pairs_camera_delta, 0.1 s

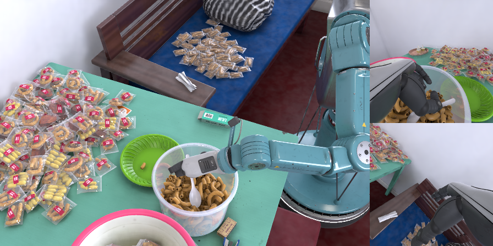R 91 -454 1465, -1 66 75, -93 -29 25, 96, tips 15 -12 123, 21 106 124, 4 106 125. L -2 112 1151, -36 14 92, 88 -29 38, 12, tips 17 -28 106, 17 -66 108, 7 -44 74. Camera 1085, 1 -66 -75

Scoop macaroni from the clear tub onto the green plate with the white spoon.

R: position x=+0 y=+0 z=+0 | L: position x=+11 y=-1 z=+10 rotation rx=-2.8 ry=+6.7 rz=+6.1 grip=-1 thumb thumb_x=+0 thumb_y=+0 thumb_z=+0 index index_x=+0 index_y=+0 index_z=+0 middle middle_x=+0 middle_y=+0 middle_z=+0
